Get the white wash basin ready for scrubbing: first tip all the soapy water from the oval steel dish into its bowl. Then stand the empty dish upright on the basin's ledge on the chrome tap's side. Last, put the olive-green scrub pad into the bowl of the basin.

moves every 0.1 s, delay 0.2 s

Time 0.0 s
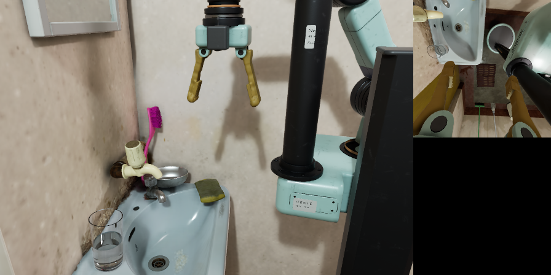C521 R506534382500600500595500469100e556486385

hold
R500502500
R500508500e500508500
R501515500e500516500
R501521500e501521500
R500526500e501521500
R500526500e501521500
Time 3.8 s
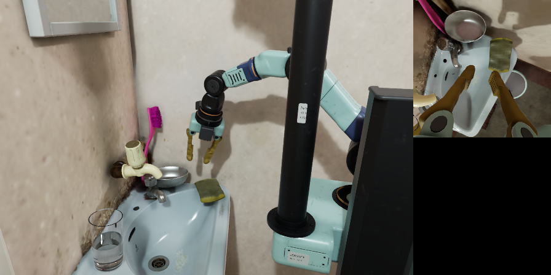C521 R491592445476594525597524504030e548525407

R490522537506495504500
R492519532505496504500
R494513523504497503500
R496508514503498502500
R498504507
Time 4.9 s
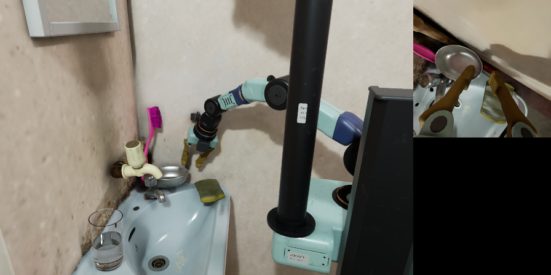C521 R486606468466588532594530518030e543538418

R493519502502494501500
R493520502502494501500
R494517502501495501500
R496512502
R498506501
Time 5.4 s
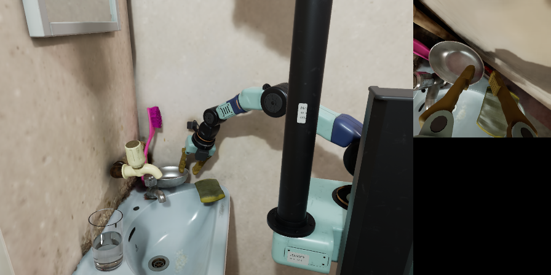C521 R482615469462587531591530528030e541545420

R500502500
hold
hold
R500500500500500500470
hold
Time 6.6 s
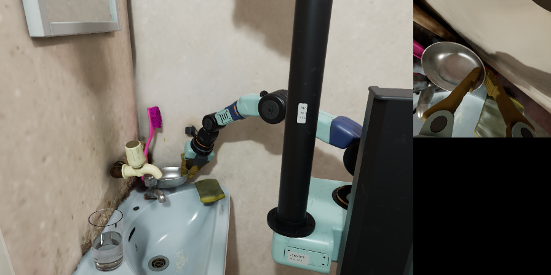C521 R482617469461587530591530529005e541547421

hold
hold
hold
hold
hold
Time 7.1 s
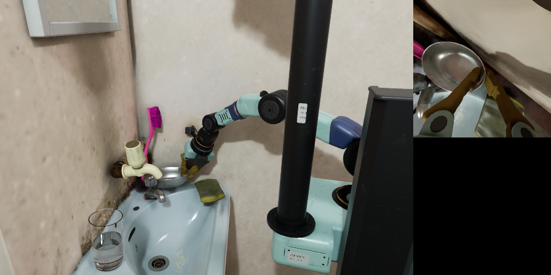C521 R482617469461587530591530529005e541547421

hold
hold
hold
hold
R502497500501500500500
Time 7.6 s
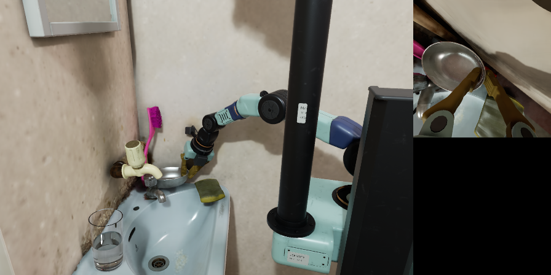C521 R482617469461587530591530529005e541547421

R504494499
R509490497501501500500
R515486495500502500500
R523483490500504500500
R529483485500505500500
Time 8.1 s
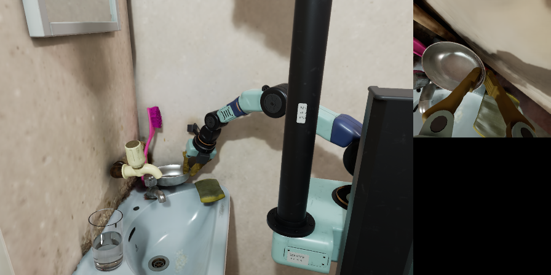C521 R485614468462587532591530528005e543540419

R531487477500506500500
R531491470499507499500
R525494462497508499500
R519496456495508499500
R511499452492507499500
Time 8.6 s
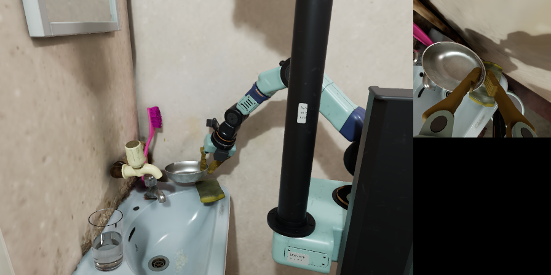C521 R500607454466587535594530517005e551523410

R505501449490506499500
R500503448487505500500
R496505450485505500500
R491507453484504501500
R487508456483503501500
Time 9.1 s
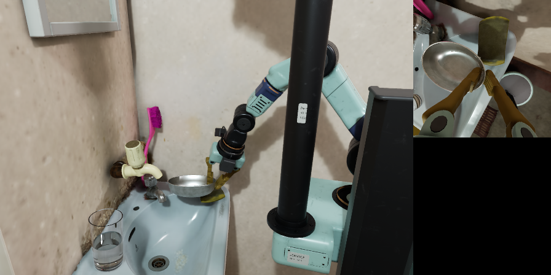C521 R502607429470593523595531500005e554518400

R486508461483503501500
R487506467485503501500
R491504477488502501500
R494502485492501501500
R497501493
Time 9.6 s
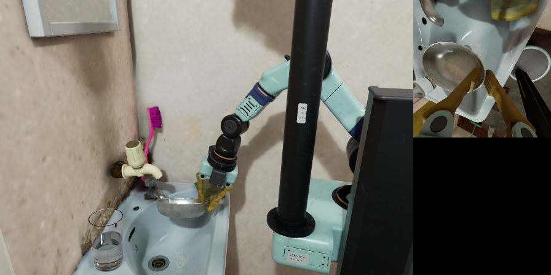C521 R496611410469595500594530487005e549520398

R499500497499500501500
hold
hold
hold
hold
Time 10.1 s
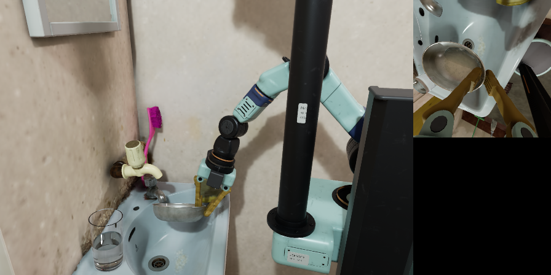C521 R495611408468595497594531486005e549520398

R500500499498500500500
R499501497495500501500
R498502494492501501500
R497502492488501501500
R496502490485501502500
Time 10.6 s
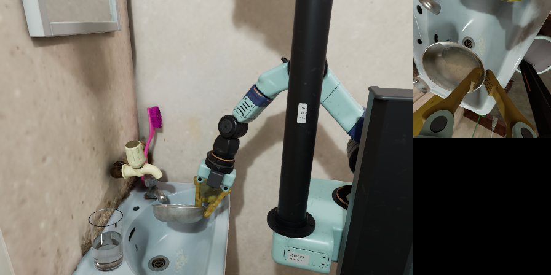C521 R495612407468594490594530483005e548521399

R495501490483501502500
R495501492482501502500
R496501494482501503500
R497500496482501503500
R498499498482501502500
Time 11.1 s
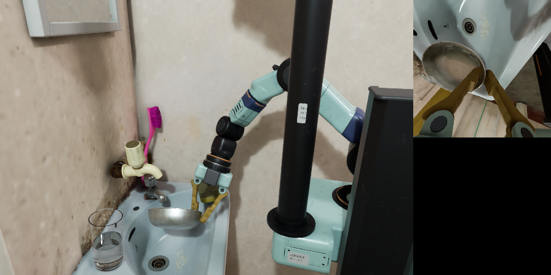C521 R492613402464586463592526473005e545527407

R498498499482501502500
R498498500482501503500
R499498501482501503500
R500498501483501502500
R500498501483501502500
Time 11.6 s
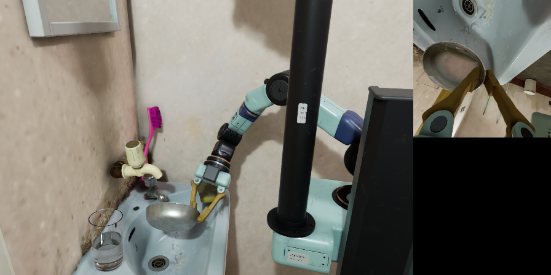C521 R491612402460566437591520463005e543537417

R500498502482501503500
R500497503482501503500
R501497503483501503500
R501497502484500502500
R501498502486500502500
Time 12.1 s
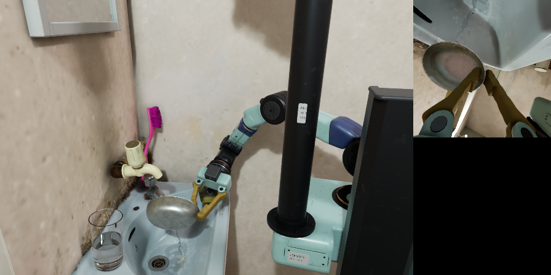C521 R491611403457541420590511457005e543551425

R501499502490501501500
R500499501494501501500
R500499500
hold
hold
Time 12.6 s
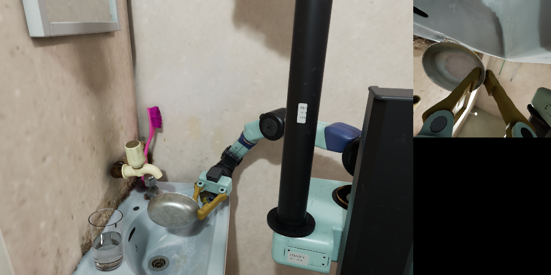C521 R491610404455526414589506455005e543560427

hold
hold
R501500500502499500500
R502499501505499500500
R503499502509499499500
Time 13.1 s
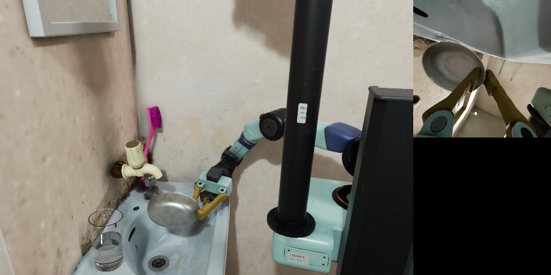C521 R491610404456527414589506456005e543560427

R504499503513499499500
R505499503516498499500
R505498503518497498500
R506498504519497498500
R506498504520497498500
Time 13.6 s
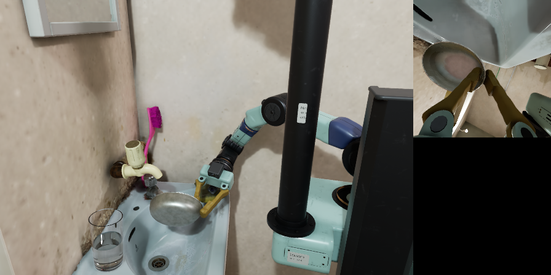C521 R493610405459549423591514461005e544547424

R506498506520497498500
R507498508519497499500
R508497512519497499500
R509496517519497499500
R509496522519497499500
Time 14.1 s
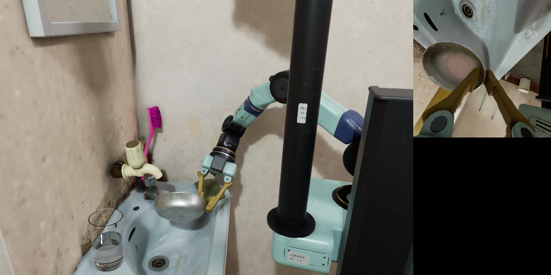C521 R497609409464575444593524473005e547532417

R510496525519497500500
R511496526520497500500
R511496527520497499500
R509497529520497499500
R508498532520497500500
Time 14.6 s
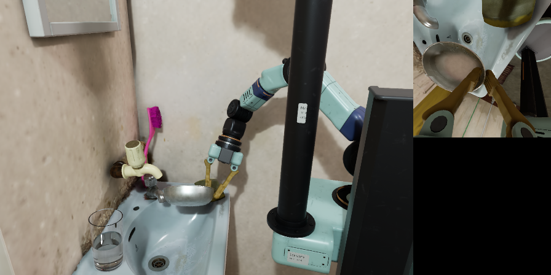C521 R503607423468591472595530488005e553523412

R506499537519496500500
R504500541519496500500
R501501543520497501500
R498502544520497502500
R492504543518497502500
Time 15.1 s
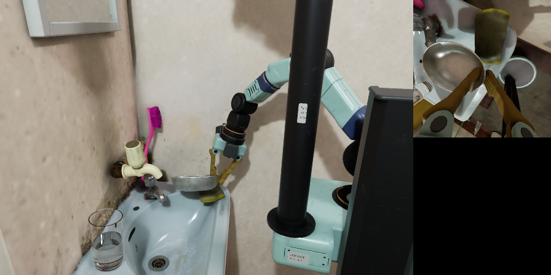C521 R505606443468595504595532506005e555522412

R485505540516497501500
R478507536515498501500
R473509531513498502500
R471511523509498502500
R473512516506499501500
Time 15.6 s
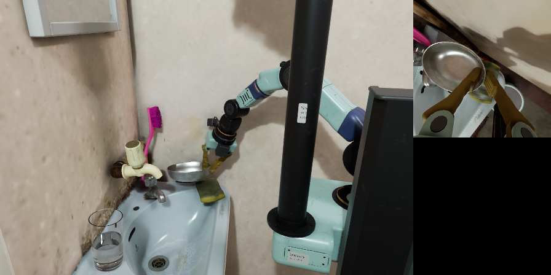C521 R496609463465589528593530520005e549530417

R477513509503500501500
R482513504
R489511501
R494509500
R498506500
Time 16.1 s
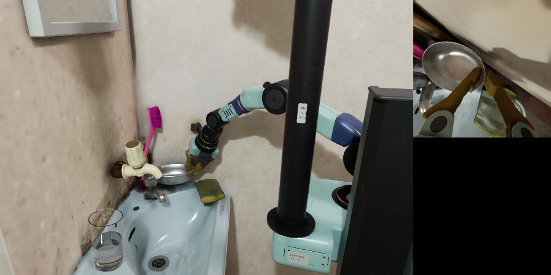C521 R485616468465587533593529522005e542542419

R500504499
hold
hold
R500500500
hold
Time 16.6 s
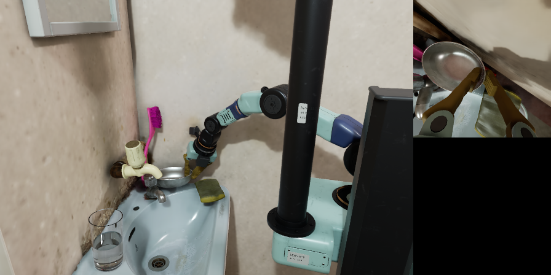C521 R485617468464587533593530522005e541544419

hold
R501500500500500500516
hold
R500500500
hold
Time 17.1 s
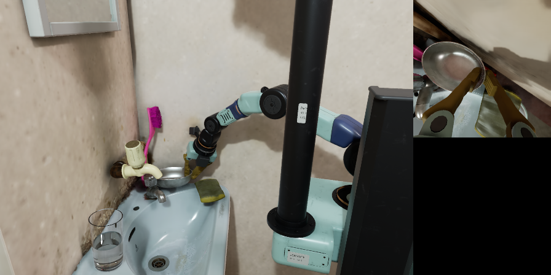C521 R485617468464587533593530522005e541544420

hold
hold
hold
R501497499500500499500
R502493498499500498500
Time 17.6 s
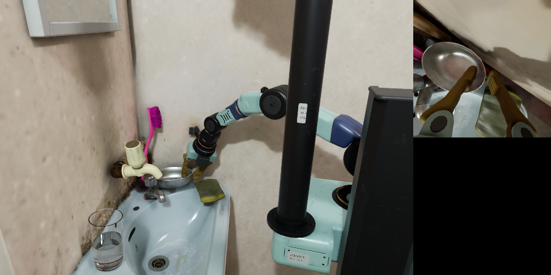C521 R484617468464587533593530522022e541544420

R504487497497500497500
R506483495495499495500
R509480491494499493500
R513480486494500493500
R519484479494500493500
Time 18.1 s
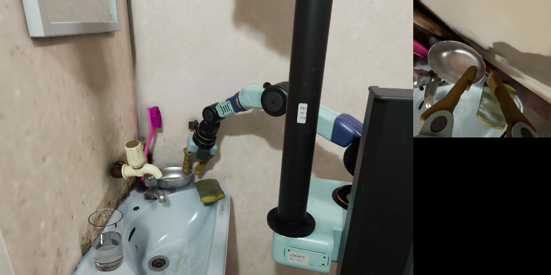C521 R487610466471592527595524521022e542541419

R524490473494499493540
R525496472495499494540
R523500475496500496540
R517502481497500497540
R511503488498500498540
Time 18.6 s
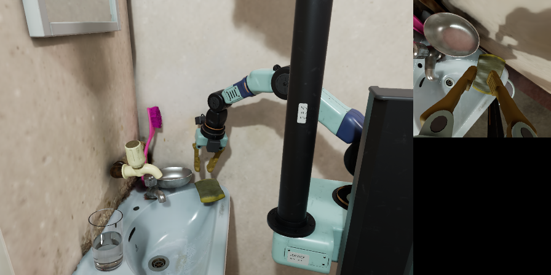C521 R497605454480596519597517520022e546531414

R506503494498500498540
R502501498499500499531
hold
hold
hold
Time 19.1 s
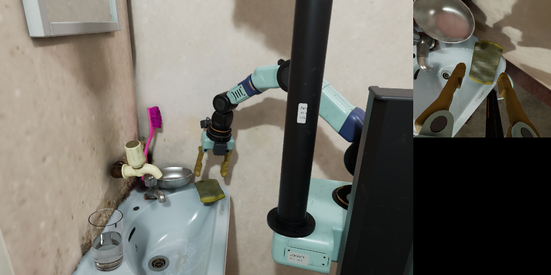C521 R501606450482597516597515520083e548527412

hold
R501503500499500499500
R501507499497499497500
R500512499494498494500
R500517499493498491500
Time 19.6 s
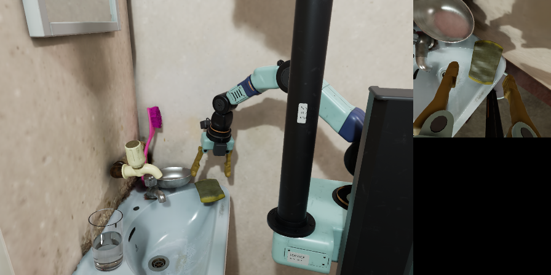C521 R501607450484598514597513520088e547529413

R500521499492498490500
R501523499493498491500
R501520499495498494500
R501515499497499497500
R501510500
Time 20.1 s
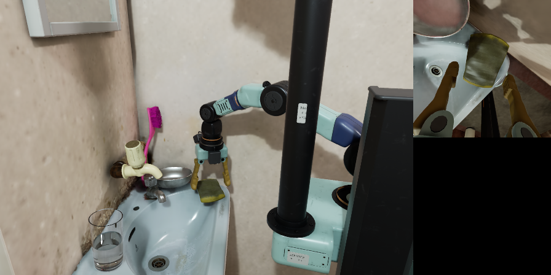C521 R501618449499600501597500523088e540544418

R500506500
hold
hold
hold
R500500500500500500460
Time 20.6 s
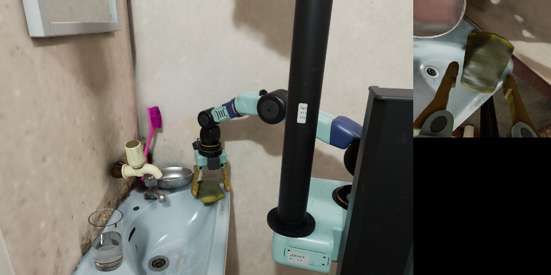C521 R501621449500600500597500523088e540546419

R500500500500500500460
R501500500500500500460
R501500500500500500460
hold
R499500500
